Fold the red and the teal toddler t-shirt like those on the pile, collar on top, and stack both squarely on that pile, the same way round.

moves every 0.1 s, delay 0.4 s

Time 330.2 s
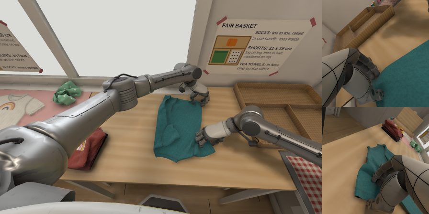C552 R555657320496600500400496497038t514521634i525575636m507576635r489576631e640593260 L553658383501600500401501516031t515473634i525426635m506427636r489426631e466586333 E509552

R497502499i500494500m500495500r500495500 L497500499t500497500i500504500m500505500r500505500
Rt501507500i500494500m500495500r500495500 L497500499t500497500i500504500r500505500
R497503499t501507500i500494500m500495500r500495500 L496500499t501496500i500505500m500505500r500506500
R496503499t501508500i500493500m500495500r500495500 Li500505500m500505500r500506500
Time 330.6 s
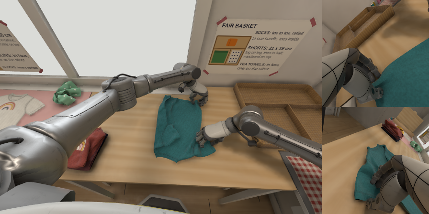C552 R555657320496600500400496497032t514521634i525570636m507570635r489570631e640594261 L553658383501600500401501516022t515470634i525430635m506433635r489432631e465586333 E509552

Rt502509500i500493500m500494500r500495500 L497501499t501496500i500505500m500505500r500506500
R497503499t502510499i500493499m500494499r500495500 L497501499i500505500m500505500r500506500
R497503499t502511499i500492498m500494499r500495500 L496500499t501496500i500505500m500505500r500506500
R497503498t502510499m500495500r500495500 Li500505500m500505500
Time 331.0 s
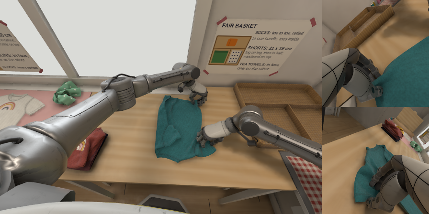C552 R554657320496600500400496497025t514523635i525563636m507564636r489564631e640594261 L552658383501600500401501516014t516467634i525435635m506438635r489439632e464586333 E509552

R497503498t502509499m499495500r500495500 L497501499t501496501i500506500m500505500
R497503498t502509499m499495500r500495500 L496501499t501495500i500506499
Rt502510499 Lt501494500i499506499
Rm500498500 Lt501489497i498508498m499506497
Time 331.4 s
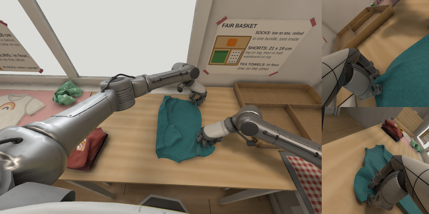C552 R554657320496600500400496497012t515528635i525554635m507557635r489558631e639594261 L551658383501600500401501516004t516463634i525441636m506444636r489447632e463586333 E509552

R498503499t501508500 Lt503472489i495517493m499511494
Rt502509499 Lt506457478i493525488m498516491
R498503499t502510499 Lt507454474i493528485m498517490
Rt502512499i499502501 Lt507455474
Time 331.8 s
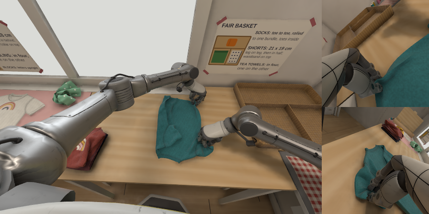C552 R553657320496600500400496497002t516533635i525551635m506552635r489552632e639594261 L551657384502600500401502516001t516462635i526444636m507445637r489449632e463586333 E509552

Rt501507498 Lt506455474i493526486
Rt503525491i497491496m500493496 Lt506455475
Rt505540481i495480490m499488493 Lt506455475
Rt507549473i493475486m498486491 Lt506455475
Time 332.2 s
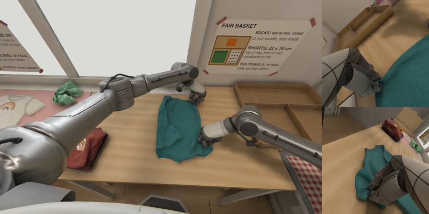C552 R553657320496600500400496497001t516535636i526552635m506552636r489551632e639594261 L550657384502600500401502516000t517461635i525446636m508446637r489449632e463586333 E509552

Rt507549474i493476487m498486492 Lt506455475
Rt507548474 Lt506455475
Rt507547474 Lt506455475
Rt507547474 Lt506455475
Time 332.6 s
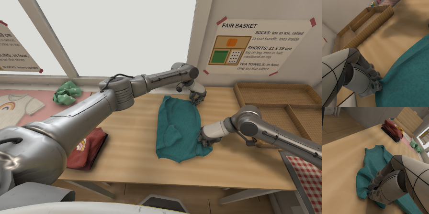C552 R553657320495600500400495497000t516538635i525552635m507552636r489551632e639594261 L551657384502600500401502516000t517460635i526446636m508445637r489449632e463586333 E509552

R499502499t507547474 L498500499t506455475
R498498499500501499500t507547474 L498498499500500499500t506455475
R497493499500501498500t507547474 L497495499500500498500t506455475
R496486499500501496500t507547474 L496491499499500498500t506455475
R495481499500502495500t507547474 L496488499499500497500t506455475
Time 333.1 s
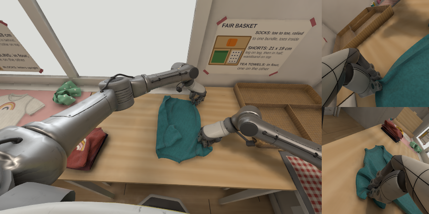C552 R553657320495600500400495497000t517539635i525552635m507552636r489551632e639594261 L550657384502600500401502516000t517460635i526446636m508445637r489449632e463586333 E509552

R493480499500503494500t507547474 L495488499500500496500t506455475
R490481500500503494500t507547474 L493490499499500494500t506455475
R486481501500503493500t507547474 L491492500499499493500t506455475
R483482502499503492500t507546474 L490493501499499492500t506455475
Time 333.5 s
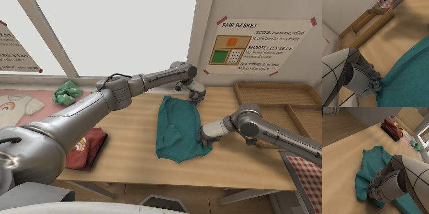C552 R552653319499600500400499499000t517540635i525552635m507552636r489551632e639593262 L550655383504600499401504516000t517460635i526446636m508445637r489449632e460586333 E509552

R480484503499503492500t507546474 L489494501498499492500t506455475e487504500
R478487503500503493500t507546474 L488495501498499492500t506455475e487504499
R477492502500503493500t507546474 L487497500499500492500t506455475
R477496502499504492500t507546474 L487498500499500492500t506455475
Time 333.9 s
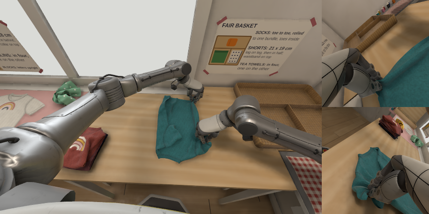C552 R548645320509600500400509503000t517540635i525553635m507552636r489551632e638592267 L547651383513599499402513515000t517460635i526446636m508445637r489449632e454588334 E509552

R477499503499505492500t507546474 L487498501498499492500t506455475
R476500503499505492500t507546474 L486499502499499492500t506455475
R476500503499504493500t507546474 L487500501499499492500t506455475
R477501503500504493500t507546474 L487500501499499492500t506455475
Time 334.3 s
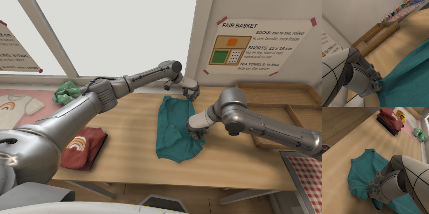C552 R540641321520598498402520508000t517540635i525552635m507552636r489551632e631593278 L543650384525597497404525514000t517460635i526446636m508445637r489449632e446590333 E509552

R479504502500504494500t507546474 L487502501499499493500t506455475
R481508502499504494500t507546474 L489504500499499493500t506455475
R483512502499503495500t507546474 L491506500499499494500t506455475
R485513502500503496500t507546474 L492507499499499495500t506455475
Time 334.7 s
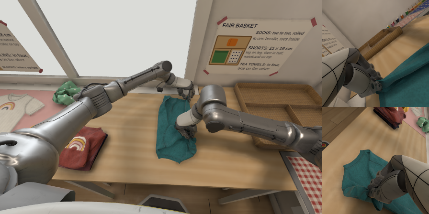C552 R530641323531595494406532514000t517540635i525552635m507552636r489551632e619596289 L539649385536593496408537512000t517460635i526446636m508445637r489449632e440595330 E509552

R489511501500502497500t507546474 L494505499499499496500t506455475
R494507500500501498500t507546474 L496504499500500497500t506455475
R497503499t507546474 Lt506455475
Rt507546474 L500500498500500500500t506455475
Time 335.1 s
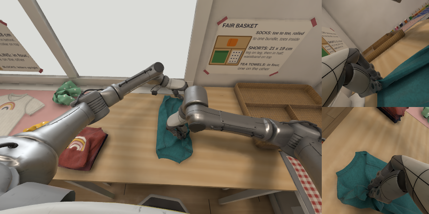C552 R523645324539592491410540519000t517540635i525552635m507552636r489551632e609598296 L535652386545589495412546510000t517460635i526446636m508445637r489449632e437599327 E509552

Rt507546474 Lt506455475
Rt507546474 L499499499t506455475
Rt507546474 Lt506455475
Rt507546474 Lt506455475
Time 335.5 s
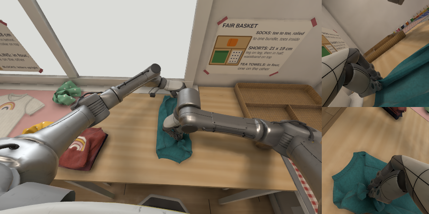C552 R520648324541591490412542520000t517540635i525552635m507552636r489551632e604600298 L533653386549587495413549510000t517460635i526446636m508445637r489449632e437601326 E509552

Rt507546474 L500499499t506455475
Rt507546474 Lt506455475
Rt507546474 L501498499t506455475
Rt507546474 Lt506455475
Rt507546474 Lt506455475
Rt507546474 Lt506455475
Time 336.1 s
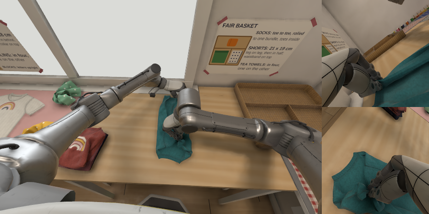C552 R520648324541591490412542520000t517540635i525552635m507552636r489551632e604600298 L533653386548587495413549510000t517460635i526446636m508445637r489449632e437601326 E509552

R499499499t507546474 L499499499500500501500t506455475
R497498499t507546474 L499499499500500502500t506455475
R495498499t507546474 L500498498501500503500t506455475
R493498499t507546474 L500498498501500504500t506455475
R491498500t507546474 L500497499500500504500t506455475
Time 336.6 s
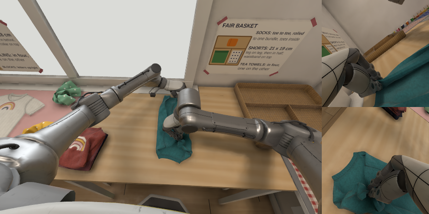C552 R520648324541591490412542520000t517540635i525552635m507552636r489551632e604600298 L533653386548587495413549510000t517460635i526446636m508445637r489449632e437601326 E509552

R491500501t507546474 L500498499500500504500t506455475
R493501500t507546474 L500498498501500504500t506455475
R495501500t507546474 L500498499501500503500t506455475
Rt507546474 Lt506455475
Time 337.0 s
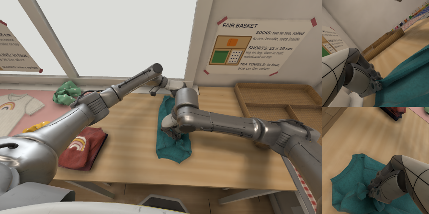C552 R518647324541591490412542520000t517540635i525552635m507552636r489551632e603600299 L533653386544590495411544510000t517460635i526446636m508445637r489449632e437600327 E509552

Rt507546474 L500499498t506455475
R500499499t507546474 Lt506455475
Rt507546474 Lt506456475
Rt507546474 Lt506456475
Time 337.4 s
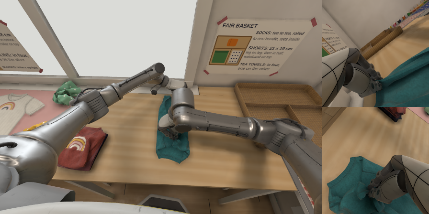C552 R515648325541591490412542520000t517540635i525552635m507552636r489551632e600601300 L533653386539592496409540510000t517459635i526446636m508445637r489449632e437598328 E509552

Rt507546474 Lt506456475
Rt507546474 Lt506456475
Rt507546474 Lt506456475
Rt507546474 Lt506456475
Rt507546474 Lt506456475
Rt507546474 Lt506456475
Rt507546474 Lt506456475
Rt507546474 Lt506456475
Rt507546474 Lt506456475
Rt507546474 Lt506456475
Rt507546474 Lt506456475
Rt507546474 Lt506456475
Rt507546474 Lt506456476
R499500499t505538481i494482491m499491494r500504500 L499499499500500503500t505463481i493521490m497513492r500497500
R498501500501500501500t501514493i498501498m500507498r500512501 L498500499501500506500t501483492i498502498m498500496r500491500e502490506
R497501500501500503500t498489499i501519501m500519500r500522500 L497500499502500508500t499505499i499489500m501488498r500487500
R497501499501500504500t497482500i500522501m500525501r500522500 L496499500501500508500t498511500i500485500m502486499r500484500
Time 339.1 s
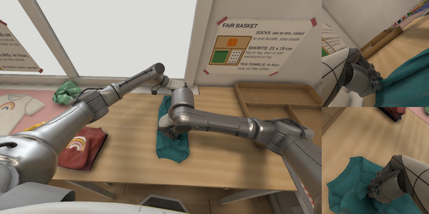C552 R515648325541591490412542520000t517540635i525552635m507552636r489551632e600601300 L533653386539592496409540510000t517459634i526446636m508445637r489449632e437598328 E509552

R497501499501500504500t496477501i499523499m500519500r500515499 L496498499501500508500t497515501i498485499m502487500r500490500
R497501500501500505500t498489500i499511499m500509499 L495499499501500508500t498509501i499492499m501494500r500494500
R496500500502500506500t500498500i499503500m500501500 L495499500501500508500t500502500i499499499m501498500
R496500500502500506500m500499500 L495499499501500508500t500499500i500502500m500501500
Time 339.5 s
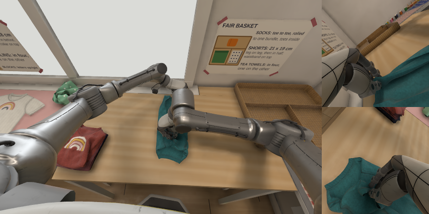C552 R514649325538592491411539521009t517539633i526563636m506565635r489568632e600602299 L532654386531595497405531511003t517458633i526439636m506438635r489439631e436595329 E509552

R496500500502501507500i500499500 L496498498501500508500
R494500500502501508500 L498497499501500508500i500499500m500500501
R493499501502500510500 L498497499501500509500t500493499i500502500m500501500r500503500
R493498501503501511500 L498497499501500509500t500501500i500499500m500501500r500501500
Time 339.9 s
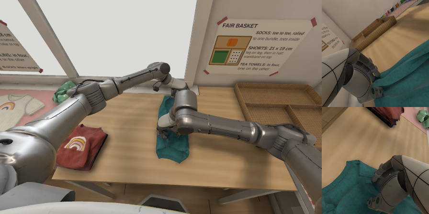C552 R512649326531595493408532522040t514523634i525579636m506578635r489578631e601604297 L529654386519598498402519511024t515469634i525429635m507429635r489430631e436592331 E509552

R493498501504501512500 L497497499502500509500t500502500i500501500m500500499r500499500
R492498501503501512500 L497498498502500508500t499503501
R492498501503502511500 L496497499501500507500
R492499502503502510500 L495498499500500507500
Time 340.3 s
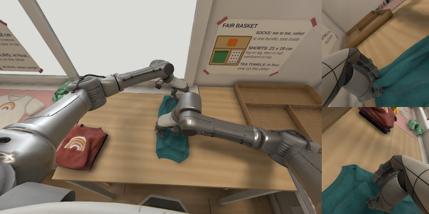C552 R509649327518598495405519523038t514524634i525578635m506578635r489578631e604607293 L527653387506600499401506511019t516466634i525430635m507430635r489431631e437588333 E509552

R493499502503501509500 L496497500501500506500m500500501
R493499501502501507500 L496497500501500506500
R492499501502501506500 L495498499501500505500
R491499502502501506500 L495498499501500504500
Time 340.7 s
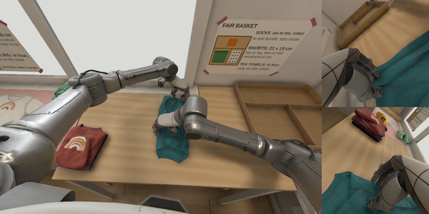C552 R505649328501600500403501526038t514524634i525578635m506578635r489578631e606611286 L525653387495600501401494511022t515469634i525430635m507430635r489430631e439584335 E509552

R491499502502501505500 L494498499501500504500
R491499503501502504500 L494498499500500504500
R490499503501502503500 L494498499500500504500
R490499502501501503500 L495498499500500503500
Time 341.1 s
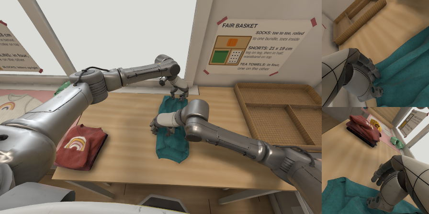C552 R501649329491600503404490527038t514524634i525578635m506578635r489578631e606615282 L523652387486599502402486511022t515469635i525430635m507430636r489430631e440582336 E509552

R493496501501501502500 L496496499500499501500
R497491501500503500500 L497492499500498499500e497495502
R500484501500505498500 L497486499500497497500
R503479502500506497500 L495482499500495495500
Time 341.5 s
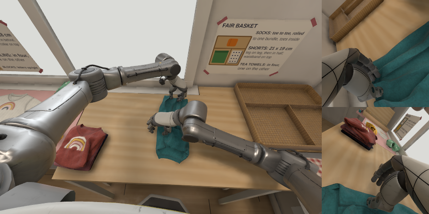C552 R497648331485599504406484529038t514524634i525578635m506578635r489578631e604617280 L521652387481598502402481511022t515469635i525430635m507430636r489430631e440580337 E509552

R507477502499509498500 L492480499500491495500
R513476503499512498500 L487479500500487495500
R523476502499514498500 L480479501500485495500
R533476501499515497500 L473480502500484496500
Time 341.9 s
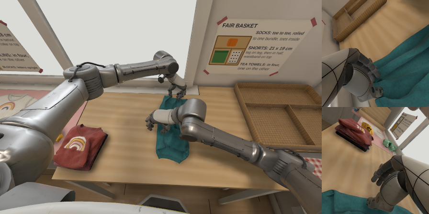C552 R496643332486599505407485534038t514524634i525578635m506577635r489578631e602618281 L519648387483599501402483507022t515469635i525430635m507430636r489430631e437578338 E509552

R539479501498515497500 L470482503500483496500
R543484502498515498500 L469485503500483496500
R544490503499516498500 L470488502500484497500
R544494504498516499500 L472490501500484497500e473497490
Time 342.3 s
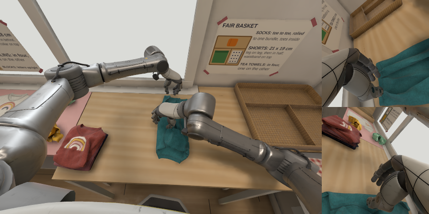C552 R505633333489599506415488551038t514524634i525578635m506577635r489578631e604617281 L513639388490600499401490487022t515469635i525430635m507430636r489430631e425577336 E509552

R546496506497516500500e520497479 L474492501499484497500
R548497508497516500500 L474492501499484497500
R547499508498516500500 L475494500499485497500
R546499508498515500500 L477496500499486498500
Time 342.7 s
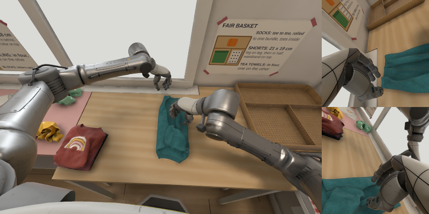C552 R523627335493600506429491570038t514524634i525578635m506577635r489578631e614614276 L500633389496600498407496463022t515469635i525430635m507430636r489430631e409576331 E509552

R539499506498512500500 L481498499500489498500
R529499505499509500500 L487499499500492498500
R516500503 L492499499500495499500
R506500501500502499500
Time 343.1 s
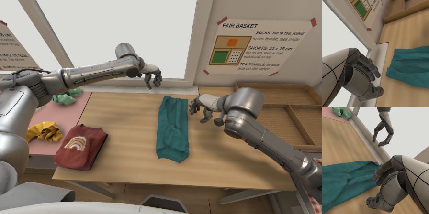C552 R544626339493600503448493585038t514524634i525578635m506577635r489578631e623612266 L489630390502600496419499442022t515469635i525430635m507430636r489430631e397576326 E509552

hold
hold
hold
hold
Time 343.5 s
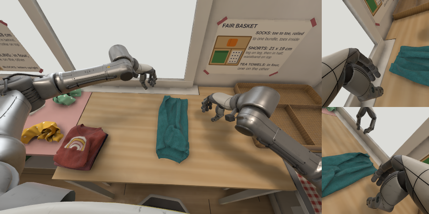C552 R554626341493600502458495591038t514524634i525578635m506577635r489578631e628610260 L484630390504600497426501433022t515469635i525430635m507430636r489430631e392578322 E509552

hold
R500499499 L501499499
hold
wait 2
R500499500
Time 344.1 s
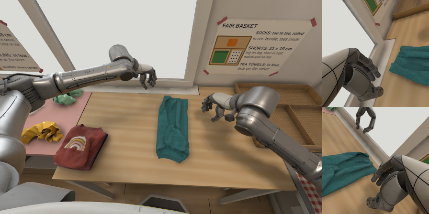C552 R554626341493600502458495591038t514524634i525578635m506577635r489578631e628610261 L484630390504600497426501433022t515469635i525430635m507430636r489430631e392578322 E509552

R500499501 L500499501 B498500500
R500499502 L500499503 B496500500
R500499503 L501499503 B495500500
R501498505 L501499504 B493500500
R501499508 L501499507 B491500500
R501499509 L501499509 B490500500
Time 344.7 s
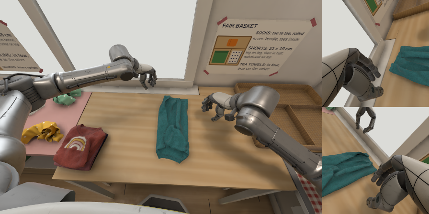C552 R554626342493600502458495591038t514524634i525578635m506577635r489578631e628610261 L484630390504600497426501433022t515469635i525430635m507430636r489430631e393578322 E509552

R502499509 L501499510 B489500500
R502499511 L502499511500500500500 B488500501
R502499512 L502498512 B487500501
R502499513 L502499513 B485500500
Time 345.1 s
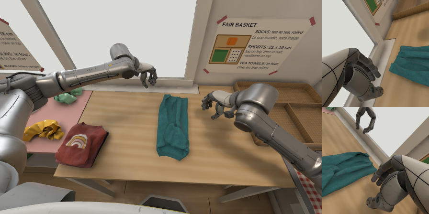C552 R555626344493600502458495591038t514524634i525578635m506577635r489578631e628609263 L485630393504600496426501433022t515469635i525430635m507430636r489430631e394577323 E509552

R502499513 L502499513 B484500500
R502499513 L502498513 B484499500
R502499514 L502498514 B484499500
R503500515 L502499515 B484500501
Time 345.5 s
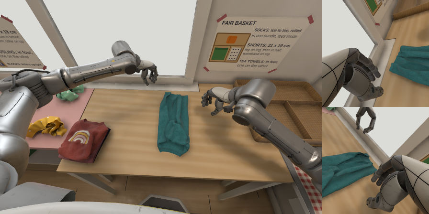C552 R555626350493600502458495591038t514524634i525578635m506577635r489578631e627608266 L485630398504600496425500433022t515469635i525430635m507430636r489430631e398577326 E509552

R502499515 L503499515 B484500501
R501498514 L502499514 B484500500
R502499514 L501499513 B484500500
R502499513 L502498513 B485500500
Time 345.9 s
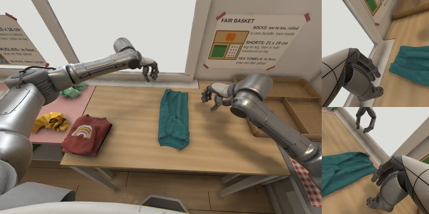C552 R556626356493600502458495591038t514524634i525578635m506577635r489578631e626607270 L486630405504600496425500433022t515469635i525430635m507430636r489430631e402576329 E509552

R502499512 L502498513 B486500500
R502499512 L502499512 B486500500
R502499511 L502499511 B487500500
R501499509 L501498509 B489500501
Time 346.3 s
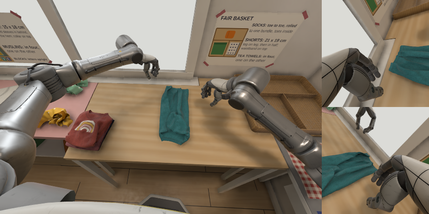C552 R557626363493600502458495591038t514524634i525578635m506577635r489578631e624606274 L487630412504600496425500433022t515469635i525430635m507430636r489430631e408575331 E509552

R501499508 L501499508 B490499501
R500499507 L501500507 B491499500
R501499506 L501499505 B493500500
R501499504 L501498504 B495500500
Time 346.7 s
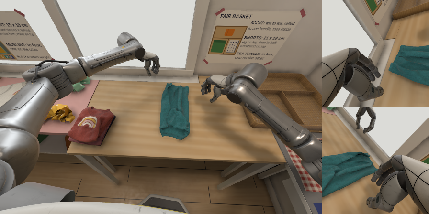C552 R558626369493600502458495591038t514524634i525578635m506577635r489578631e623604277 L488630417504600496425500433022t515469635i525430635m507430636r489430631e413574333 E509552

R500499503 L500499503 B496500500
hold
hold
hold
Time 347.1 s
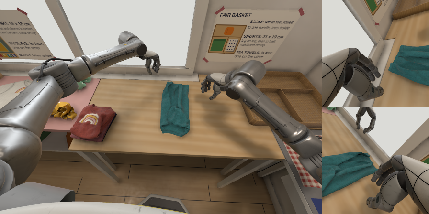C552 R558626372493600502458495591038t514524634i525578635m506577635r489578631e621604280 L488630421504600496425500433022t515469635i525430635m507430636r489430631e416574335 E509552

hold
R498500506500501500500t500497499i500503500m500503500r500503500 L502500499500499500500t500503500i500497501m500497500r500497500
R495501514500502500500 L505500499500497500500t499506500i500494501m500494500r500494500
R492502523500503501500t500498500 L509502500500495499500t499509500i500491500m500491500r500491500
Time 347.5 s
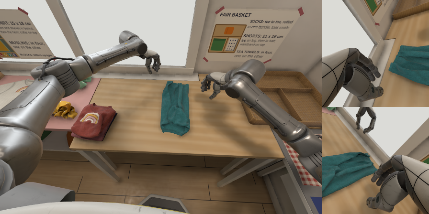C552 R559626373493600502458495591038t514524634i525578635m506577635r489578631e621603280 L489630422504600496425501433022t515469635i525430635m507430636r489430631e418573335 E509552

R490504529500505501500 L511504500500494499500t499508500i500492500m500492500r500492500
R489505533500506500500 L512506500500493499500
R488507534500506500500 L513506500500492499500
R488507532500506501500 L513506499500492499500
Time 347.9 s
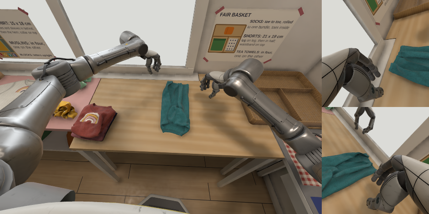C552 R558627377493600502460495591042t514522634i525580635m506580635r489580631e619603283 L490630422504600496427500432028t515471635i525428636m507427636r489427631e418574336 E509552

R489507530500506501500 L514506499500493499500
R490508527500507500500 L513507499500493499500
R490509524501507500500 L512508499500492499500
R490510521501505500500 L511508499500493500500
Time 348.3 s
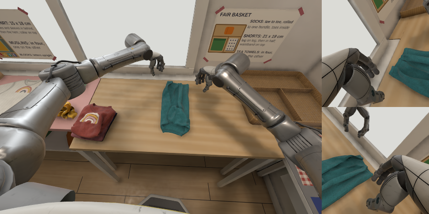C552 R553630391492600501467496594043t514521634i525581635m506580635r489581631e609602292 L495633423506600496435501424043t514479635i525420636m507419636r489419632e422576335 E509552

R490510518501504500500 L512507498500495500500
R491512517500503500500 L512508498501496500500
R491512516500503500500 L511509498501496500500
R491513514 L510509498500496500500
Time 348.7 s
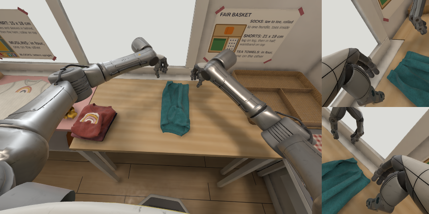C552 R549634403491600501476497597043t514521634i525581635m506580635r489581631e598601300 L501637423508600496444501417043t514479635i525420636m507419636r489419632e427580335 E509552

R491514512501502500500 L510509498500497500500
R492514510501503500500 L510509498501497500500
R494513508 L509508497501497500500
R495510505500502500500 L506506497
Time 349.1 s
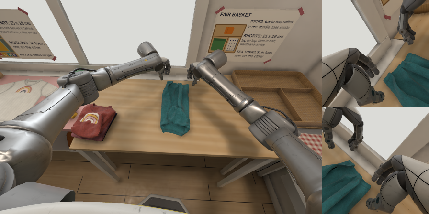C552 R545639411491600500481498598043t514521634i525581635m506580635r489581631e589599306 L506641423508600497450502413043t514479635i525420636m507419636r489419632e432583335 E509552

R497507502 L504504498500499500500
R498503499 L502502498500499500500
hold
hold
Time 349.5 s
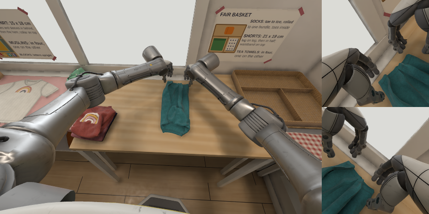C552 R541646417491600500484498599043t514521634i525581635m506580635r489581631e582599308 L510645423509600498454502411043t514479635i525420636m507419636r489419632e437586334 E509552

hold
R500499499
L500499499
R499500498 L500500499
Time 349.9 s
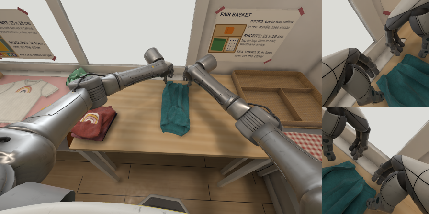C552 R540648417491600500485499599043t514521634i525581635m506580635r489581631e580599309 L511647423509600497455502411043t514479635i525420636m507419636r489419632e438587334 E509552

R499502498 L501502499
R499504498 L501506499
R499506499 L502509500
R499508498 L503510500
R499508498 L503510500
